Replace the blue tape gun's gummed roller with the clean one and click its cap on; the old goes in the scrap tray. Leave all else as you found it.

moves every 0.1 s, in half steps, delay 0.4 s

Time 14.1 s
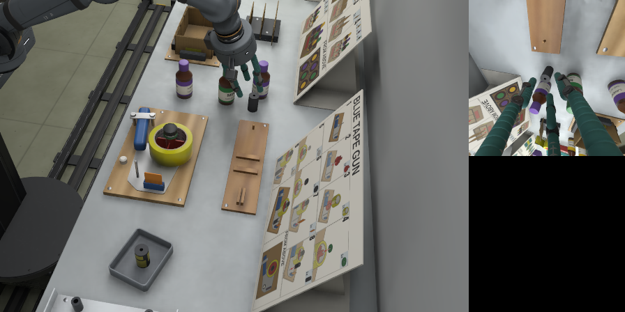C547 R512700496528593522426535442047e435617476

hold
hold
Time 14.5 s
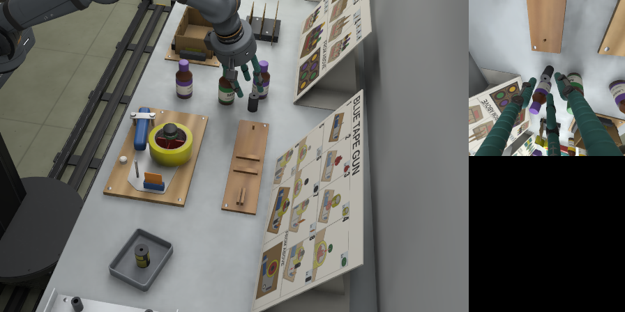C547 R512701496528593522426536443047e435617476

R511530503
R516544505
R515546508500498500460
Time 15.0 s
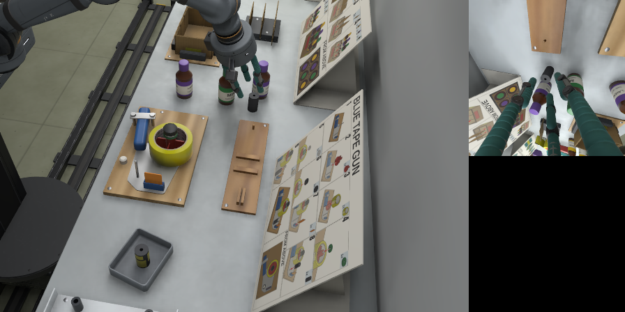C547 R513703496528593522426536443047e436620476

R503508503500500500460
R502502499500500500463
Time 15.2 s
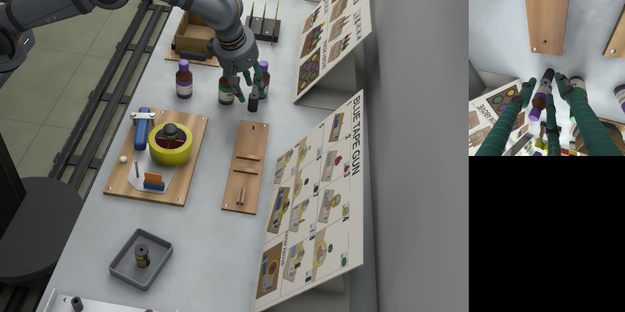C547 R515708497528594522426535442047e438623477

hold
hold
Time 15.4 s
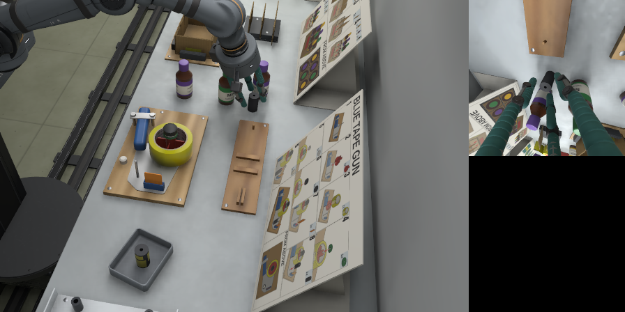C547 R516711498528593522427536442041e439625477

hold
hold
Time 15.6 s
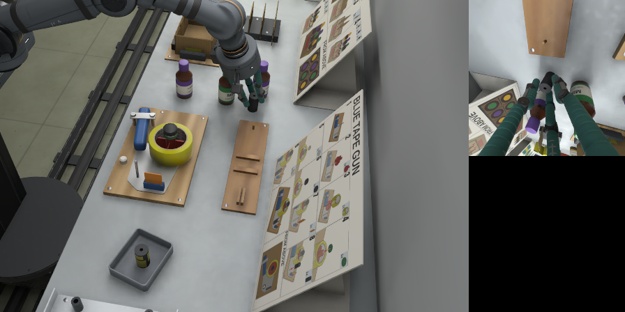C547 R516711498528594522426535442031e439625477

hold
hold
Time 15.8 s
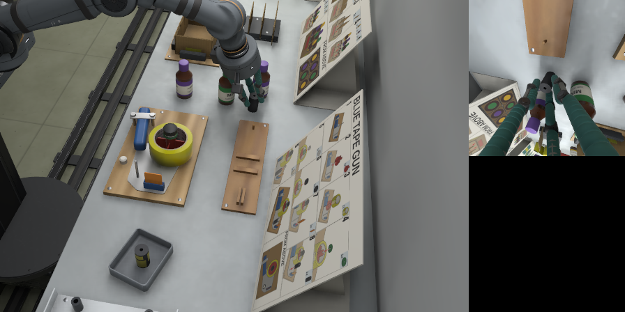C547 R516711498528593522427536442030e439625477

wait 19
R500484500
R497468497500502500500
R483460485501510502500
R468462470500520506500
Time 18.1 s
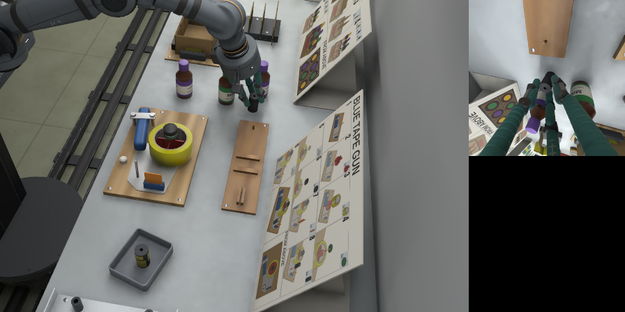C547 R516711498528593522427536442030e439625477

R457462457498528507500
R448462449499534509500
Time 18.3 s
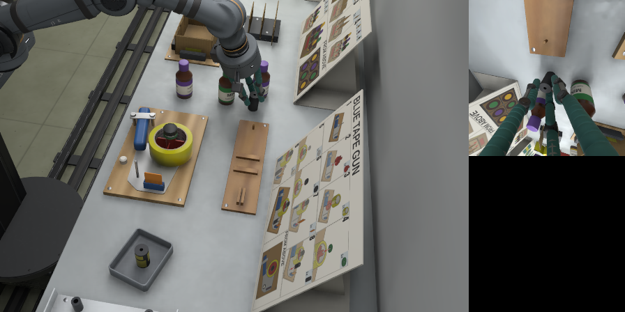C547 R516708498528593522426536442030e438623477

R445464446499536509500
R445464446497536509500
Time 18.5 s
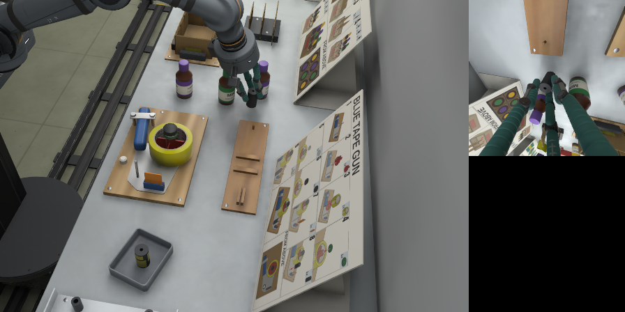C547 R513704495529594520422535448030e435618476

R445464446496536508500
R446464448496536508500
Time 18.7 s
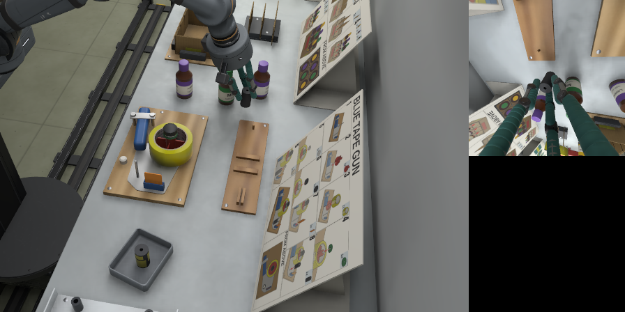C547 R507700489529595516415533458030e430612474

R445464446497536505500
R445464446497536505500
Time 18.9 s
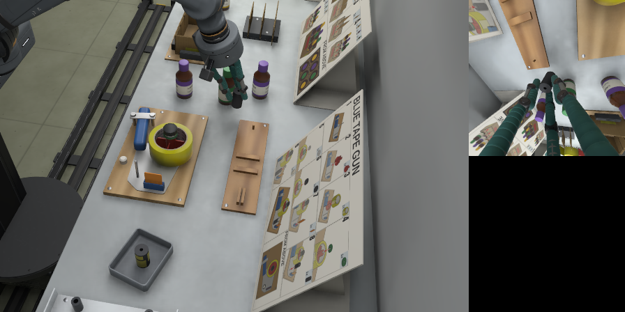C547 R501696484528595511410530470030e425606471

R445466444497536503500
R445472444497536503500
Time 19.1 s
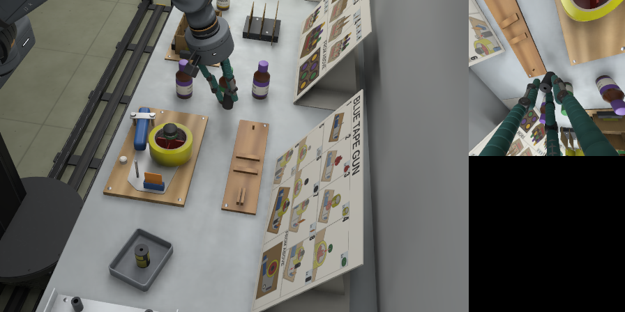C547 R496692478528596506406528482030e420601470

R445480444497536503500
R442488443496538501500
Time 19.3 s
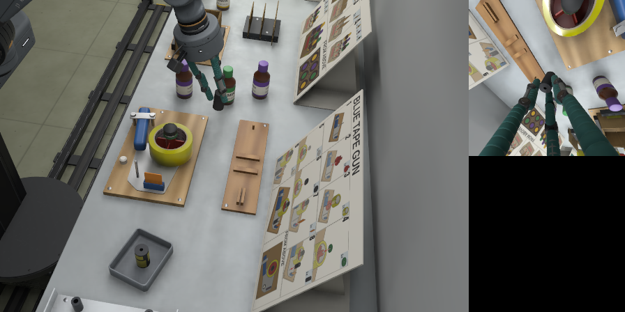C547 R490688472527596502404528494030e414597468

R442494441496538501500
R440498441496536499500e455486478
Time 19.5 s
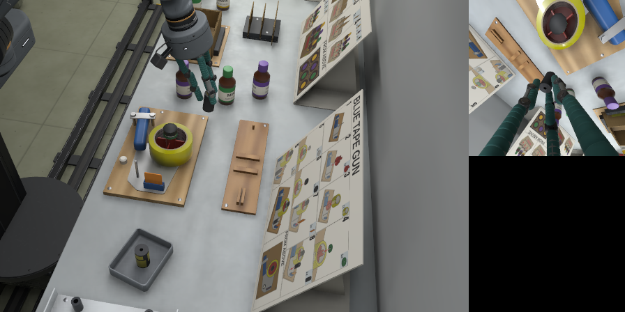C547 R484685466527596497404527507030e409593466

R440500441497536499500e455486478
R439500440497536497500
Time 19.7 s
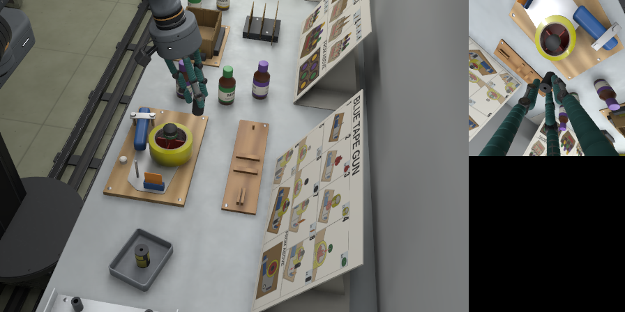C547 R478683460526596492406528520030e404590465

R441500439497536497500
R442502443497536497500
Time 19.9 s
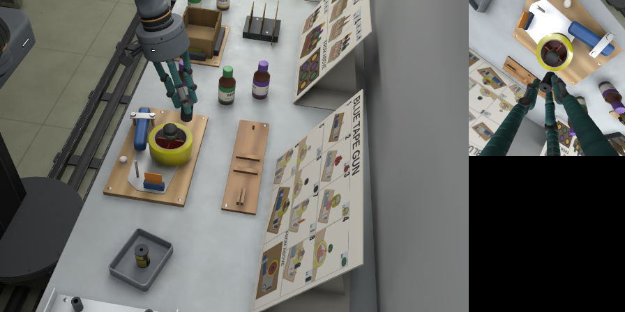C547 R471683454526596487410528532030e399588462

R445508444496534495500
R449512451496530495500
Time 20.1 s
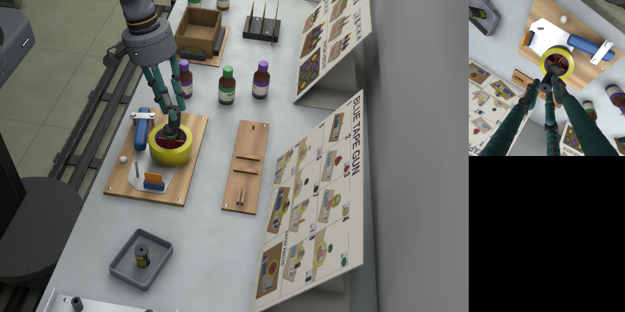C547 R464683447525595483415530543030e393586460

R461514464497524497500
R476512476497518497500
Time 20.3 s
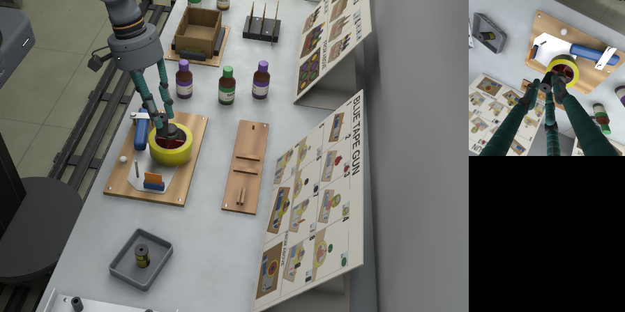C547 R458683441524595479422532554030e389585459

R487510485497510499500
R493506492498504501500
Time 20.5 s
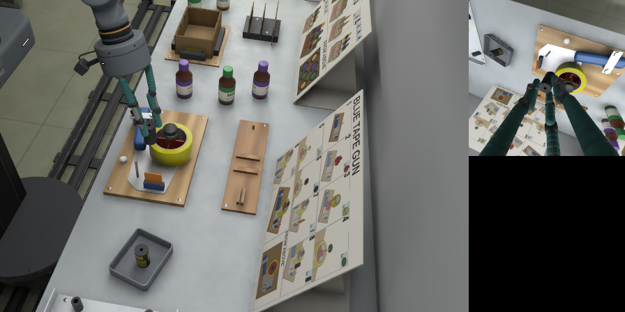C547 R453684436524594475430535562030e385584458

R497502497500502500500
R497500499
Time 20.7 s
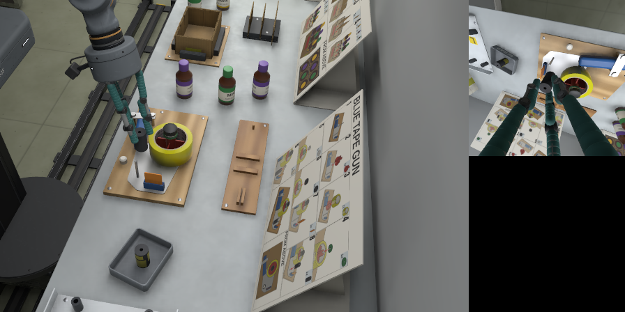C547 R450686433524593472435537566030e384583457

hold
hold
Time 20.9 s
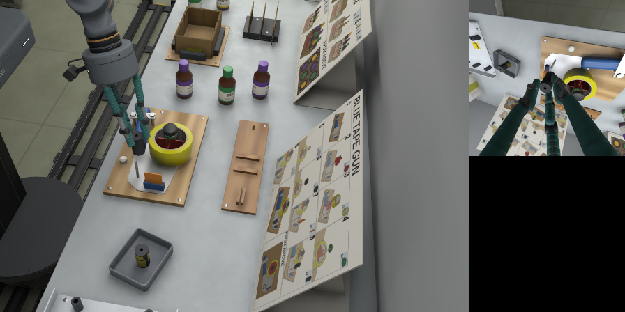C547 R449686432523593471436537567030e384583457

hold
hold
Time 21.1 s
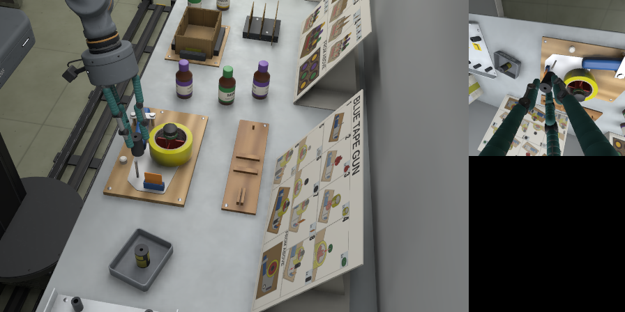C547 R449686432523593471436537568030e384583457

hold
hold
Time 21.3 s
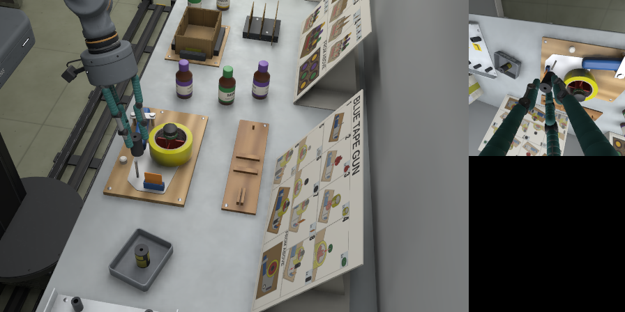C547 R449686432523593471436537568030e384583457

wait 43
R495514497499500503500
R492526496
R494526495
R496518499501500502500
R498510501
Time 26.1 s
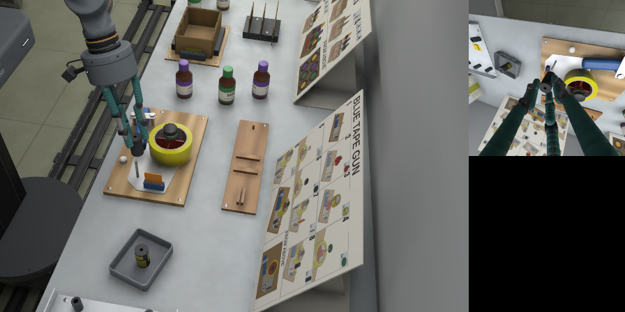C547 R449687432523593471436537568030e385583457

hold
R500500500
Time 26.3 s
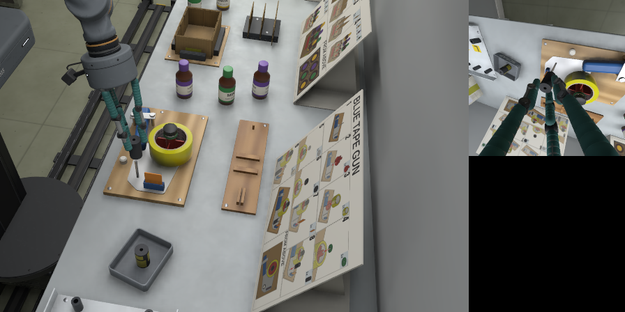C547 R448690431522593471436537567030e386584457

hold
hold
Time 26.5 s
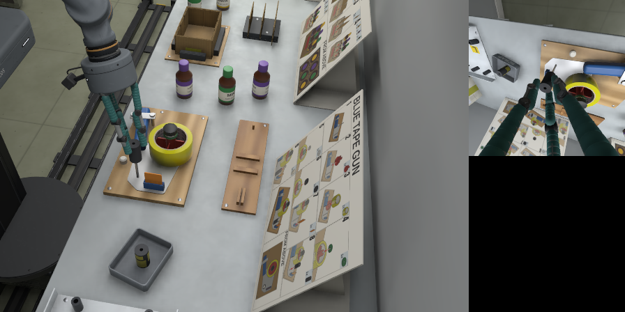C547 R447692431521593471436536568030e387584456

R500504500
R500508500
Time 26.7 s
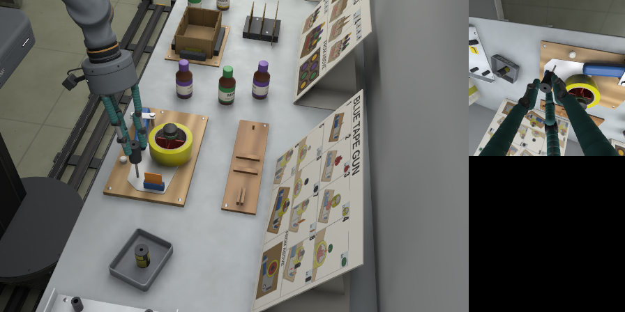C547 R447692431521593471436536568030e387584456

R499510498
R500512500
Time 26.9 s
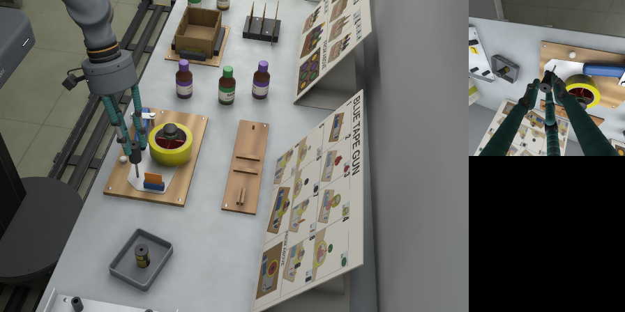C547 R447692431521593471436536568030e387584456

R500512500
R500512500
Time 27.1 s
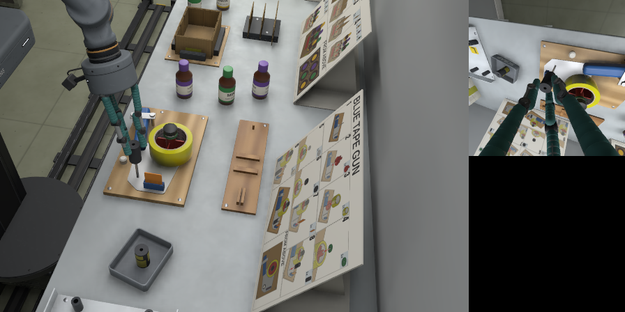C547 R447692431521593471436536568030e388585456

hold
R500502500
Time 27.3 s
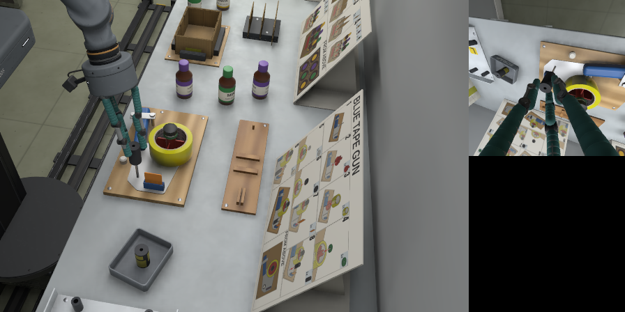C547 R447694431521593471436536568030e388585456

hold
hold
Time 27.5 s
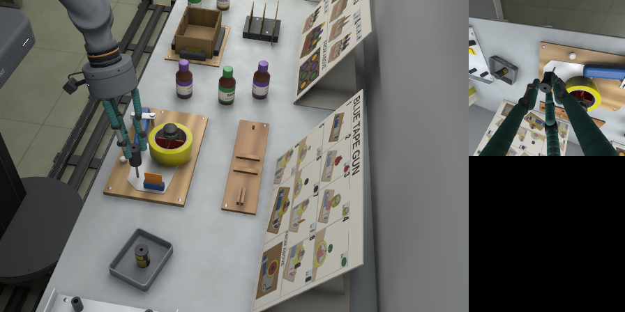C547 R447695431521593471436536568030e389585456

hold
R500512500
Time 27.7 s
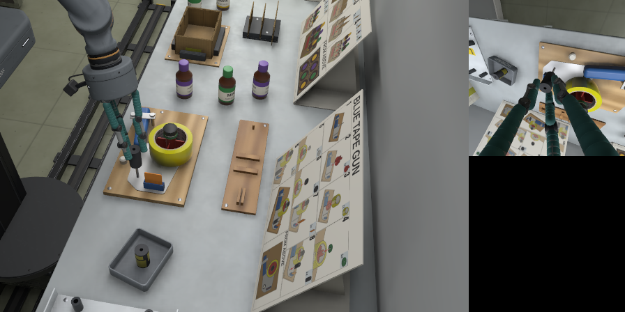C547 R447696431521593471436536568030e389585456

R500524500
R500534500
R500538500
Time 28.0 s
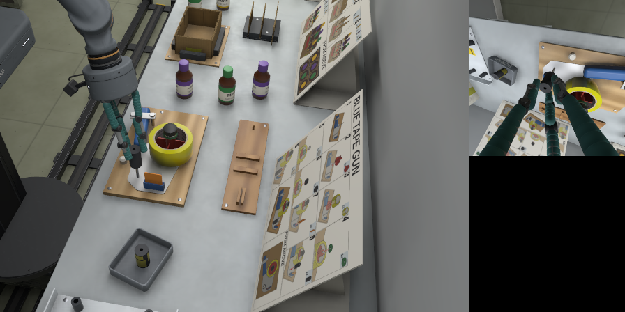C547 R447696431521593471436536568030e389586456

R500536500
R500528500
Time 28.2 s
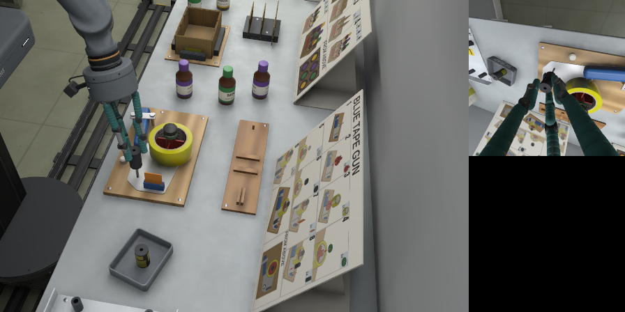C547 R447698431521593471436536568030e391586456

R500520500
R500514500500500500514
